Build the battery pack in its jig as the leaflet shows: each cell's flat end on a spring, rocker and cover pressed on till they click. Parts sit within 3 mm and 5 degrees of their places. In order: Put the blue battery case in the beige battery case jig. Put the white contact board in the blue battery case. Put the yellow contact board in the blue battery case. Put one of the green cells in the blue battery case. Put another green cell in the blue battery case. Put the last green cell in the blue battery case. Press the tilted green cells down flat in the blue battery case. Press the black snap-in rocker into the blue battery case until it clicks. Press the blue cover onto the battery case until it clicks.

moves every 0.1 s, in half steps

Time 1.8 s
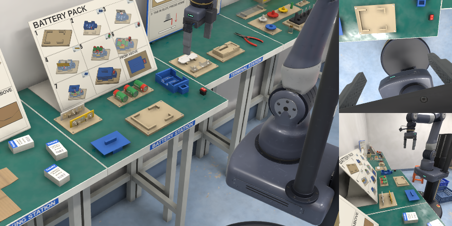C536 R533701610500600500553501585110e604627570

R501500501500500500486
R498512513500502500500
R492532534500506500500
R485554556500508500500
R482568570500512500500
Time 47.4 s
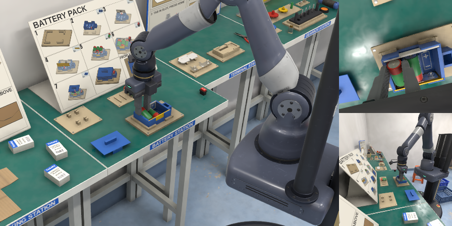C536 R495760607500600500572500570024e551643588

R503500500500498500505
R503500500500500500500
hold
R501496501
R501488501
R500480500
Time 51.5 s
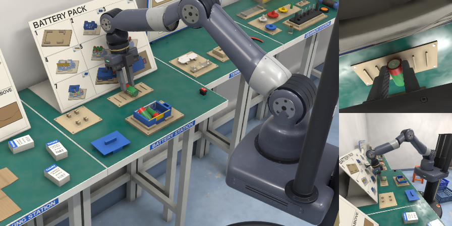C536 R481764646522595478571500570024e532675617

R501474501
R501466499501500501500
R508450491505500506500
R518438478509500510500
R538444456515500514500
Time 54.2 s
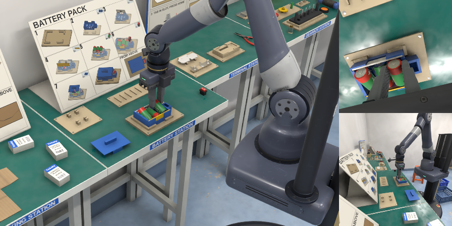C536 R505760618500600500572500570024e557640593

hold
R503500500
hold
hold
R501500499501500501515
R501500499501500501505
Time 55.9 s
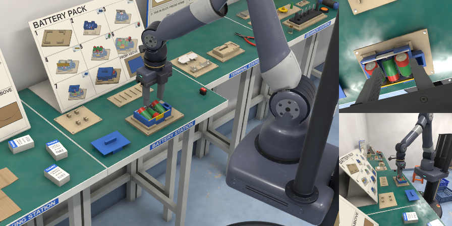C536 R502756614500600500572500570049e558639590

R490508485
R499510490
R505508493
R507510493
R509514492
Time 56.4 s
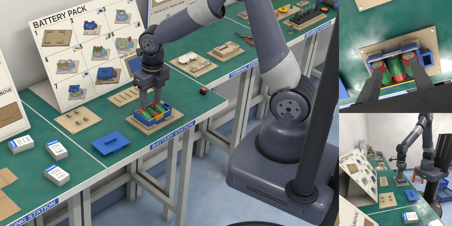C536 R501757612499600500572500570048e556640590

R509516492
R504512496
R506510498
R506514498
R504512499
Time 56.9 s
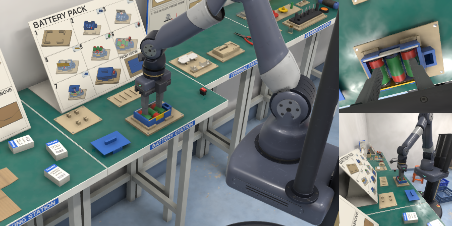C536 R502761611500600500572500570048e555641590

hold
hold
hold
R501500499
R501492499
R501482499
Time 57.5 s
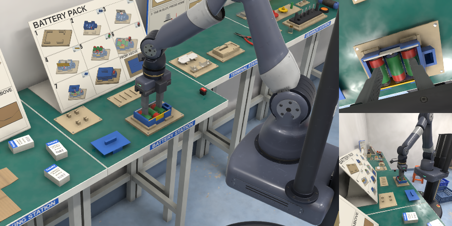C536 R502760610500600500572500570049e555641590

R504474504501496501485
R517470517500478500500
R535470533500458500500
R555478553500440500500
R571488565500426500500
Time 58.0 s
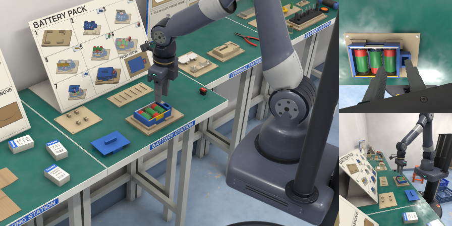C536 R512754619499600500542500591034e563637590

R578494570500420500500
R579496571500420500500
R579500571500420497500
R578500573501420499500
R574502568501420499500
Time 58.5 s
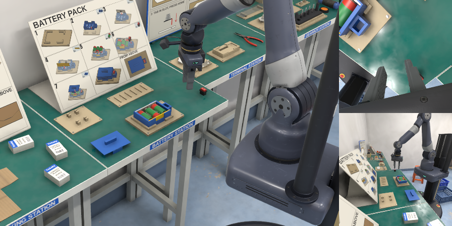C536 R533753638499600499467500594034e573635597

R570506564501424499500
R559514555500440500500
R547520541500458500500
R530522527501478499500
R516522515
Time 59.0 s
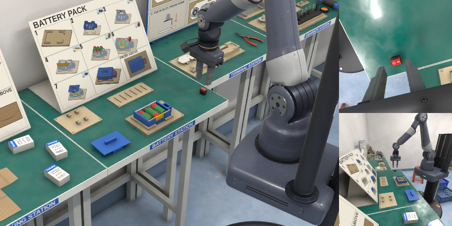C536 R545758650499600499432500573034e577636604

R507514505
R503504500
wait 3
R500500500
R499500499
hold
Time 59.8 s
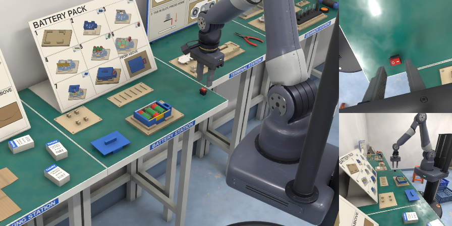C536 R545759650500600500432500573034e576637606

hold
hold
R500512500
R501522499
R501526499
R501522501
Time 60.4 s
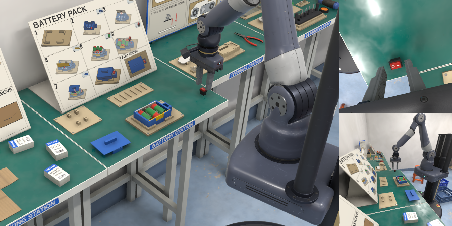C536 R545763650500600500432500573034e574638608

R501518499
R501510499
hold
hold
R500500500500500500474
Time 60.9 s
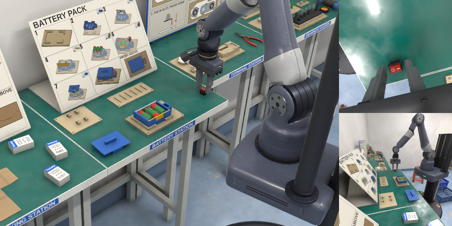C536 R545766650500600500432500573034e573639610

hold
hold
hold
hold
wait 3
R501494499
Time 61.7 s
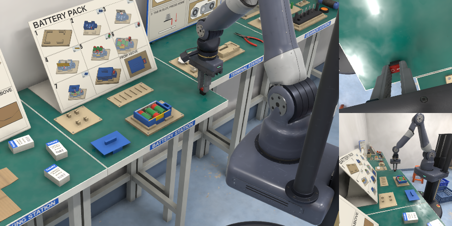C536 R545766650500600500432500573016e573639610

R501488499
R501480499
R499472499
R487458488
R469448471500498500500
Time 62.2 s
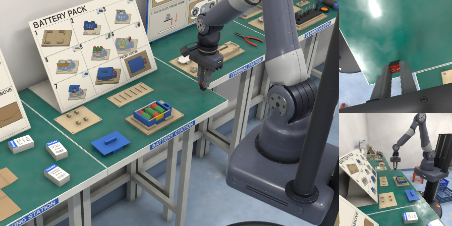C536 R544759649500600500432500573016e576637605

R445458447
R425476427500498500500
R416490420
R418498420499498501500
R428504428
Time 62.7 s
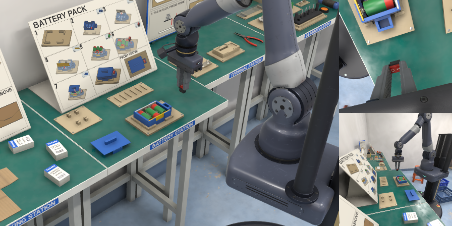C536 R525753630500600500431500572016e571635594

R440506441499498501500
R456510459
R473514473
R488516487
R497514497
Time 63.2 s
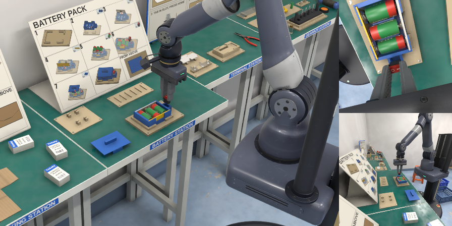C536 R514756620500600500430500571016e564637592

hold
R503502500
hold
hold
R499500499501500499500
R497500497503502497500
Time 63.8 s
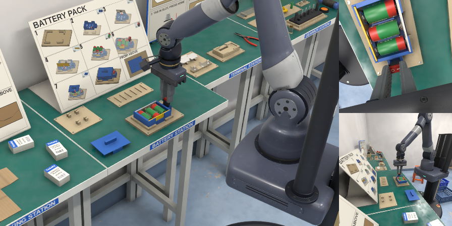C536 R514757620500600500430500571016e563637592

R499504499
R500506500
R501506501
R503506500
R501506499
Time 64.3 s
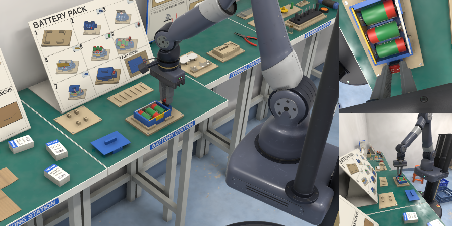C536 R513759620501600501431500572016e562638593

R500504500
R500502500
hold
hold
R501506499
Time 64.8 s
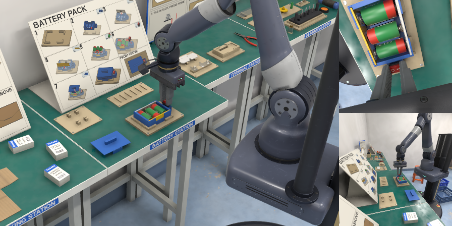C536 R513760620501600501431500572016e561638593

R501512499
R501512499
R500508500
R500508500
R500508500
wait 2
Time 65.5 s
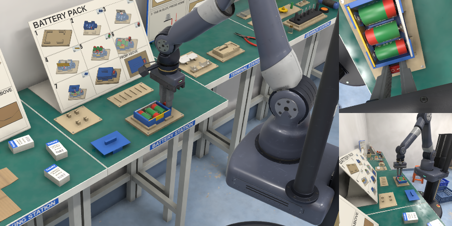C536 R514761620501600501431500572016e560639594

R501504499500500500500
R501500499
R501496499
R500492500
hold
hold
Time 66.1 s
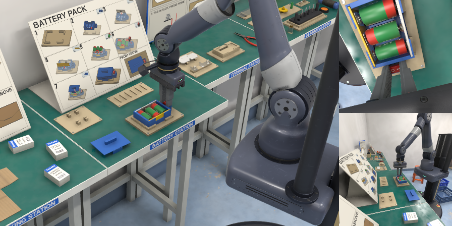C536 R513761620502600501431501572016e560639593

hold
R501502499
R501506499499500501515
R501504499499500501511
hold
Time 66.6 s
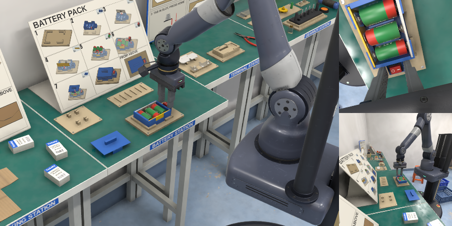C536 R513762620501600500431501572027e560639594

hold
hold
R500494500
R500486500
R500478500
R500474497500500500496
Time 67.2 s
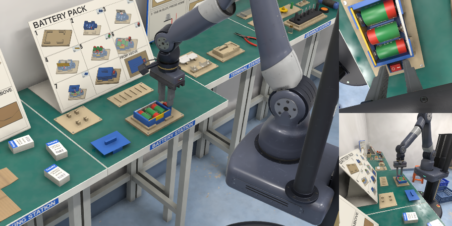C536 R513759620501600500430500572027e561638593

R487472482
R469472466500502500500
R451480445
R438490430500502500500
R431496422499504501500
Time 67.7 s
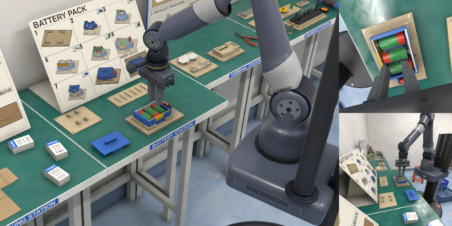C536 R503753608501600501431500573023e559638587

R430498421
R430500421499502501500
R431502422499504501500
R434502425
R440502430500502503500
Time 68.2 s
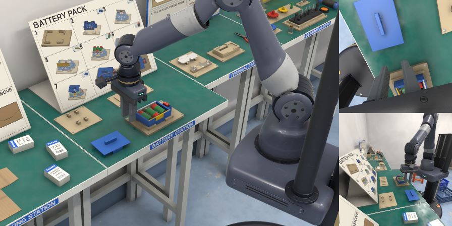C536 R483753587501600500434501575023e548643579

R450508440500502503500
R459512454499502501500
R472516469
R487518482
R496512493
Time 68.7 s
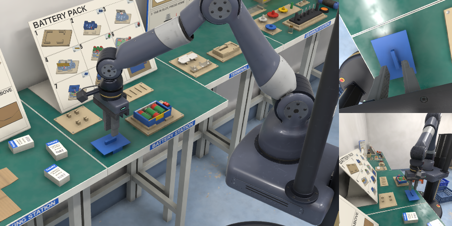C536 R473757575501600500435500576023e540649574

hold
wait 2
R501498501
R501500501
R501512501
R501524501
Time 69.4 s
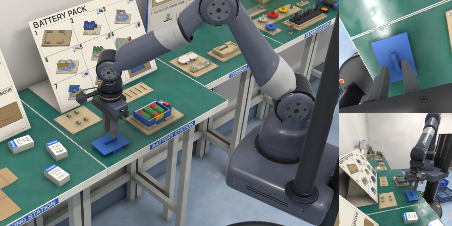C536 R473759575500600500435500576023e539650574

R503528500
R503526500
R503520500
R503512500
R501504501
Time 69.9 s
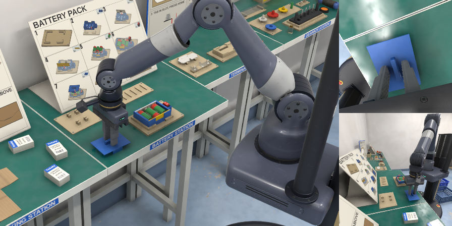C536 R473765575500600500435500576023e536653574

hold
R501498501500500500476
hold
R503498500
hold
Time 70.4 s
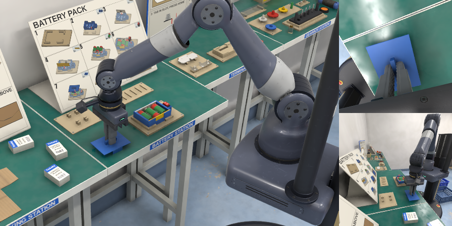C536 R473766575500600500435500576007e536653574

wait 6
R504496502
hold
hold
hold
R501494501
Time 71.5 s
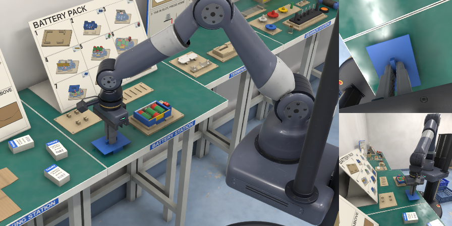C536 R473765575500600500435500576006e536652574

R501488501
R501478501
R504470502
R511458509
R519448521500498500500
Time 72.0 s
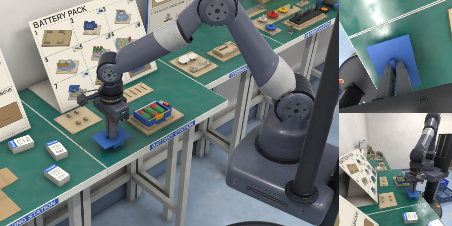C536 R474759576500600500435500576006e540649574

R538450543500496500500
R557462564500496500500
R566480575500496500500
R569492578500496500500
R569498578500496500500
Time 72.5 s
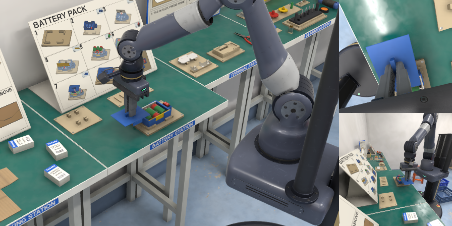C536 R488751593500600499432500573006e553640581

R565500573501496499500
R556502563
R545504551500498500500
R532506536500498500500
R521510524
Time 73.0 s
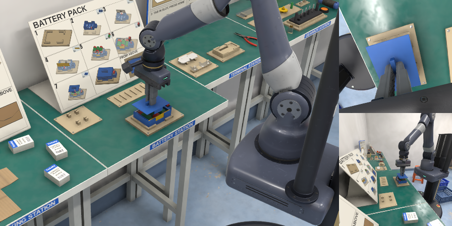C536 R502752608500600499430500571006e560637587

R511514512
R505514503
hold
hold
R500500500
hold
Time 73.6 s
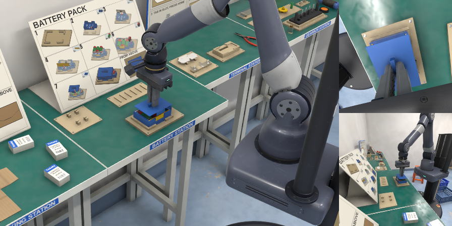C536 R503755610500600500430500571006e559638588

hold
hold
R501504501501500501500
R500508500
R500508500
R500506500
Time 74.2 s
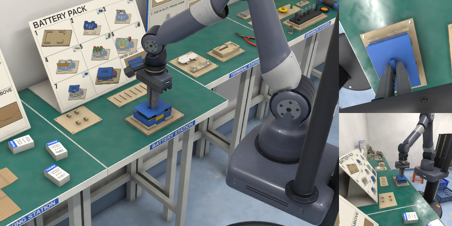C536 R503756610499600500430499571006e558639588

R503506500
R503506500
hold
hold
hold
R501504501
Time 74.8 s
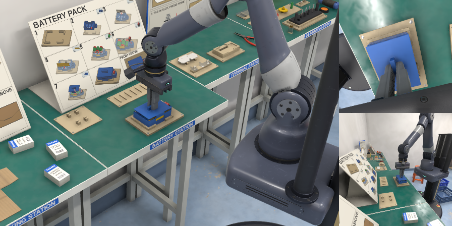C536 R503758610499600500430499571006e557639588

R501508501
R501508499
R501508499
R503508500
R503508500
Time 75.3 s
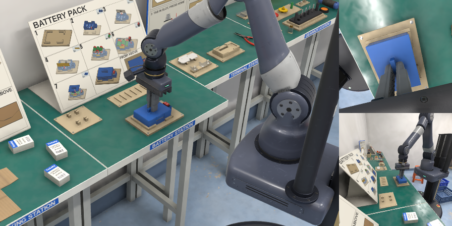C536 R503759610500600500430499571006e556640589

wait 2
R503502500
R503498500
R503494500
R501492501
R501492501
hold
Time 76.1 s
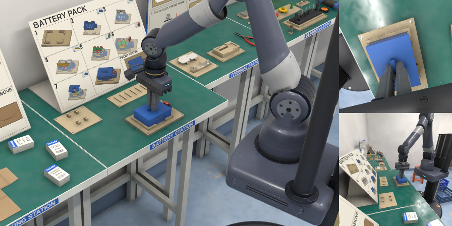C536 R503759610499600500430499571006e557639589

hold
R501496499
hold
R503500500
R501506501500500500514
R501504501500500500511
hold
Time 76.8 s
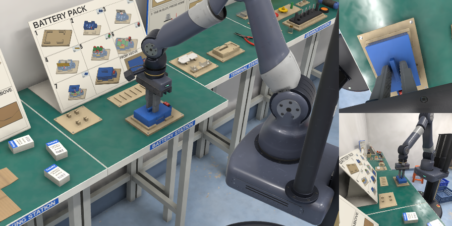C536 R503759610499600500430499571017e556640589

hold
hold
R501494499
R501488499
R503482500
R501474501500500500540
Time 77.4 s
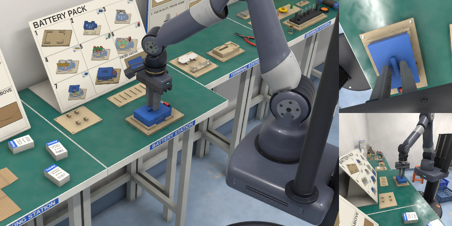C536 R503756610499600500430499571018e558639588

R500458500500500500540
R500444500500500500540
R501436501500500500539
R503438500
R501450501
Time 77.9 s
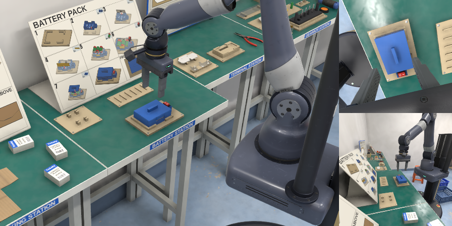C536 R503741610499600500430499571062e566635585

R501464501
R500482500
R501494499
hold
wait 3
R501502501
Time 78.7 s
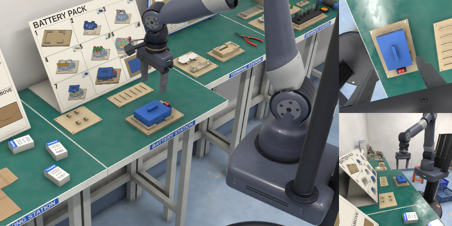C536 R503738609500600500430499571070e568634584

hold
hold
hold
hold
hold
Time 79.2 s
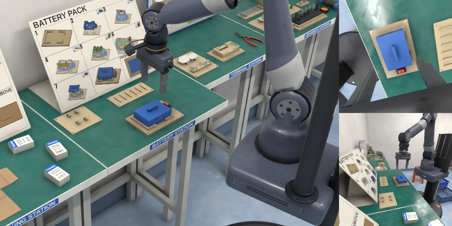C536 R503738610500600500430499571070e568634584

hold
hold
hold
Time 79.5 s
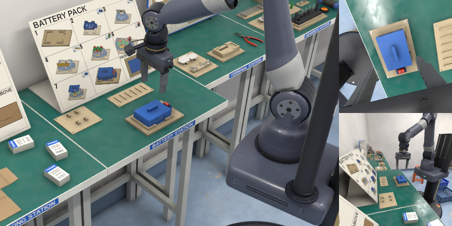C536 R503738610500600500430499571070e568634584

hold
hold
hold
hold
hold
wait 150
done
